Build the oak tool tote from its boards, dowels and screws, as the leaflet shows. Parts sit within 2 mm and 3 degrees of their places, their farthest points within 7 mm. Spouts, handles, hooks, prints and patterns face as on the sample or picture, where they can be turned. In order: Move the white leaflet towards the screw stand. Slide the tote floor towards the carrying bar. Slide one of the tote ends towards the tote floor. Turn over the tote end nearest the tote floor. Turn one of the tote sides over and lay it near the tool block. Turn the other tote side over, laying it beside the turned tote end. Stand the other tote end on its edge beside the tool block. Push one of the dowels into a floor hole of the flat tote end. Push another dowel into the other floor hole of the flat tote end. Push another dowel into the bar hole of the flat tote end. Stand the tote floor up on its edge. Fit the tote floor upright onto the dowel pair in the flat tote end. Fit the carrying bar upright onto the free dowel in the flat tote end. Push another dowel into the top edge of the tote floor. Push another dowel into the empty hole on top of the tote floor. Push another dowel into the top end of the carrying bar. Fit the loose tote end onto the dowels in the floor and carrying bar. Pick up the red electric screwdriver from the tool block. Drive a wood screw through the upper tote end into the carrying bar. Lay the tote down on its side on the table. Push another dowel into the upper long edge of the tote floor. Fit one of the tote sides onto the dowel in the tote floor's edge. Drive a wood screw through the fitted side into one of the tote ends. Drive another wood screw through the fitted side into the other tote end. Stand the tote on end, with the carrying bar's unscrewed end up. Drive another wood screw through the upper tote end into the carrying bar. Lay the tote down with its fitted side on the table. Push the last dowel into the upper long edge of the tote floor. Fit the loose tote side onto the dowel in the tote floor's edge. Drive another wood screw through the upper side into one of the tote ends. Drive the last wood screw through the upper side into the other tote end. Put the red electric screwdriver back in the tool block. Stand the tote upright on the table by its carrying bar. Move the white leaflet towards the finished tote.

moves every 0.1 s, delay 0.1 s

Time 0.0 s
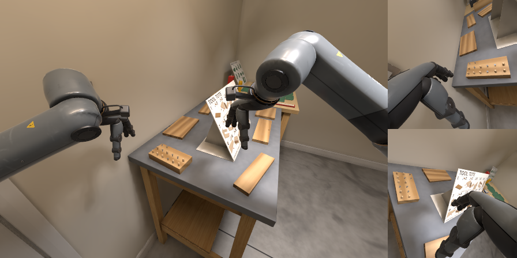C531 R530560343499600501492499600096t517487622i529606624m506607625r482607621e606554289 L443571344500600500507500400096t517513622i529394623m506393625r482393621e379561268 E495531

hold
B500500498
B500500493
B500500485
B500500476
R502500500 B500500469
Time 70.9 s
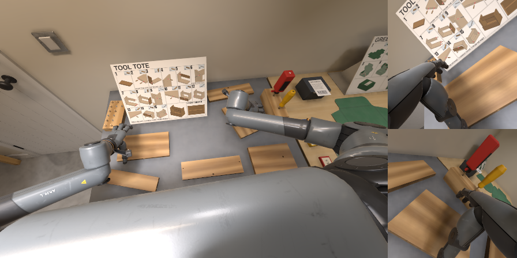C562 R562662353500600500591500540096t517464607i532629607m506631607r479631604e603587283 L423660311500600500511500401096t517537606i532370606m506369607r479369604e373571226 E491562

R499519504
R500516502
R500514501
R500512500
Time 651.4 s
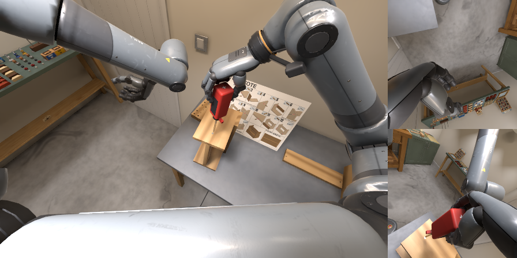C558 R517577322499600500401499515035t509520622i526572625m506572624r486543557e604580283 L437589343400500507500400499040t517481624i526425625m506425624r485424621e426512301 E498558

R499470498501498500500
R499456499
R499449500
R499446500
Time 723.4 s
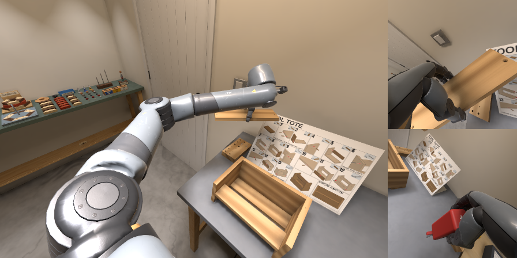C536 R645584242499600500536500593035t507520622i526571624m506571624r486543556e598584155 L559589393500600500493500400074t517497624i528407625m506407624r483406621e470559345 E544536

L511522452500518500500
L510523452499518500500
L509523453499517500500
L510523453500517500500
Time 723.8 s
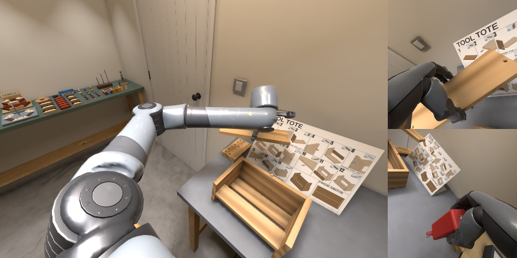C536 R645584242499600500536500593035t507520622i526571624m506571624r486543556e598584155 L564600373500600500468500405074t517497624i528407625m506407624r483406621e464564345 E544536

L510523452500518500500
L511522452499518500500e498508499
L510522453499517500500
L509520456500516500500
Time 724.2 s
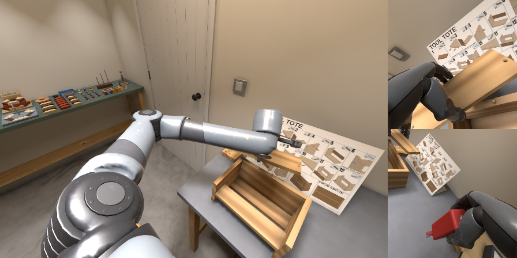C536 R645584242499600500535500593035t507520622i526571624m506571624r486543556e598584155 L568610352500600500444500417074t517497624i528407625m506407624r483406621e463568344 E544536

L507517464500513500500
L506513472500510500500
L503506485
L500501495499502500500
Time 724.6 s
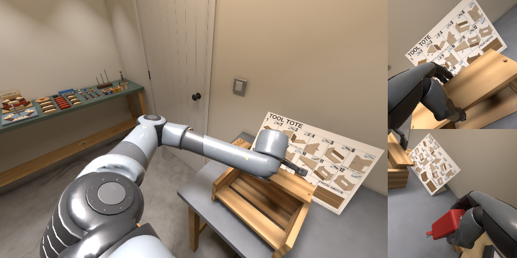C536 R645584242500600500536500593035t507520622i526571624m506571624r486543556e598584155 L571617336500600501429500430074t517497624i528407625m506407624r483406621e465573343 E544536

L499499500
Rt511541486
L499499499i499522500r499506500
L496501495500501500500i499522500r499506500
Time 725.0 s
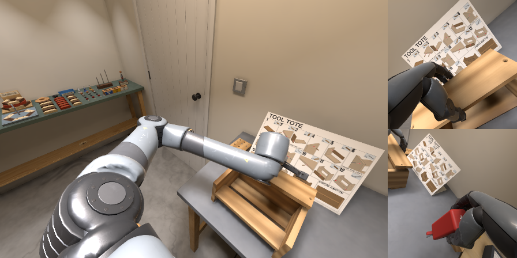C536 R645584242500600500536500593035t507520622i526571624m506571624r486543556e598584155 L571618335500600500428500431074t517497624i528407625m506407624r483406621e465573343 E544536

L494503492501503500500i499522500r499506500
L495502494i499522500r499506501
Li499522500r499506501
Li499522500r499506501
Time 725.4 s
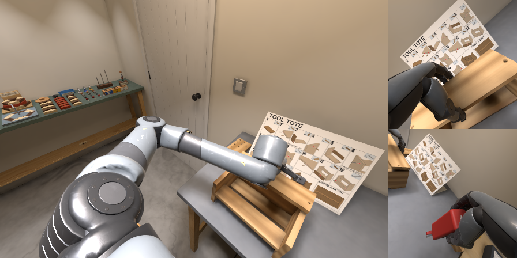C536 R645584242500600500536500593035t507520622i526571624m506571624r486543556e598584155 L570619333500600500426500433074t517497624i528407625m506407624r483407621e464574343 E544536

Li499522500r499505500
L500499500i499522500r499505500
L500500500i499522500r499505500
L500502499500500501500i499522500r499506500
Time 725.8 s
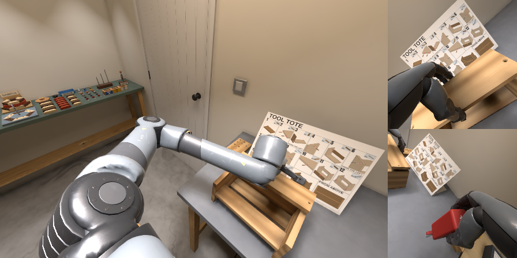C536 R645584242500600500536500593035t507520622i526571624m506571624r486543556e598584155 L570619333500600500426500433074t517497624i528407625m506407624r483406621e464574343 E544536

L499503499i499522500r499506500
L500503500i499522500r499506500
L500504500i499522500r499506501
L499503499i499522500r499506501
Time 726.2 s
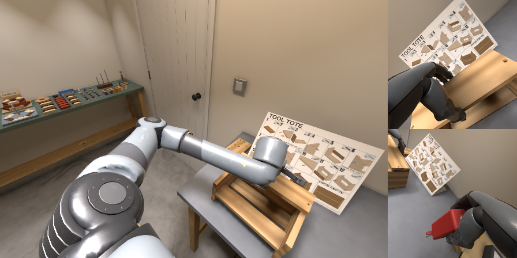C536 R645584242500600500536500593035t507520622i526571624m506571624r486543556e598584155 L570621333499600500426499433074t517497624i528407625m506407624r483407621e464574343 E544536

L499503500t503462495i499521500r499506500
Li499521500r499505500
Li499521500r499505500
Li499521500r499506500
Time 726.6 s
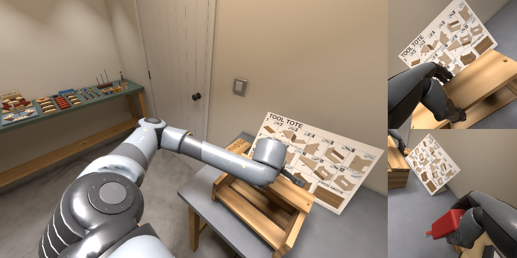C536 R645584242500600500536500593035t507520622i526571624m506571624r486543556e598584155 L570621333500600501426500433074t517497624i528407625m506407624r483407621e464575343 E544536

Lt503457493i499524499m500513499r499506500
L499505500t504454492i499526499m500514499r499507501
L499508500t504453491i499527499r499507501
Rt509541486 L499511500i499527499r499507501
L499512500i499527499r499506500
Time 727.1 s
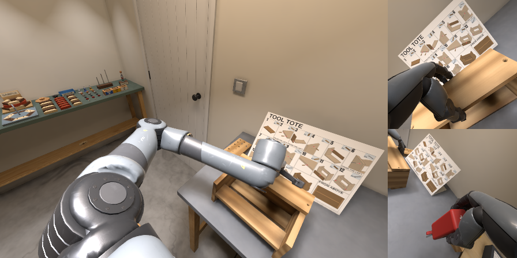C536 R645584242500600500536500593035t507520622i526571624m506571624r486543556e599584155 L570622333500600501426501433073t517497624i528407625m506407624r483407621e464575343 E544536

L499511500i499527499r499506500
Li499527499r499506500
L499510501i499527499r499507500
Li499527499r499507501
Li499527499r499507501
L499506501i499527499r499507501
L499502501i499527499r499507500
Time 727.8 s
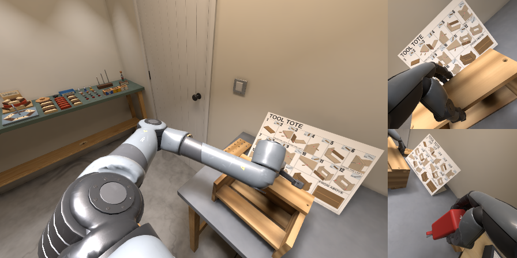C536 R645584242500600500536500593035t507520622i526571624m506571624r486543556e599584155 L571623333500600501426501433073t517497624i528407625m506407624r483407621e465576343 E544536

Li499527499r499506500
L499502500i499527499r499506500
Li499527499r499507500
Li499527499r499507500
L500499500500500500500i499527499r499507501
Li499527499r499507501
Li499527499r499507500
Li499527499r499506500
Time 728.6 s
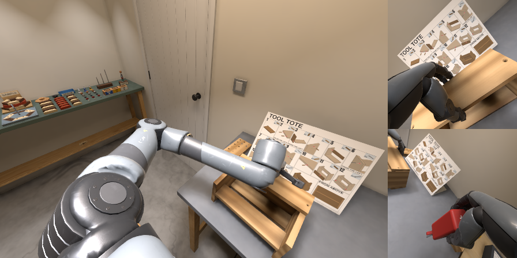C536 R645584242500600500536500593035t507520622i526571624m506571624r486543556e598584155 L570622333500600501426500433074t517497624i528407625m506407624r483407621e464576343 E544536

L500500500t503460494i499523499m500512499r499505500
L500501500t501483500i500510501m500505500r500502500
L499503500t500501500i500499500m500499500r500500501
Lt500501500r500499500
Lt500501500i500498500m500498500r500498500
Lt500501500i500498500m500498500r500497500
Lt500504500i500496500m500496500r500496500
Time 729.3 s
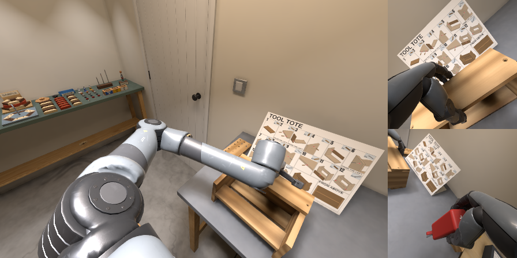C536 R645584242500600500536500593035t507520622i526571624m506571624r486543556e598584155 L570623333500600501426500433079t517500624i528405625m506405624r483405621e464576343 E544536

Lt500510499i501494500m500491500r499491500
Lt500510499
Lt500506499i500496500
Lm500499500r500499500
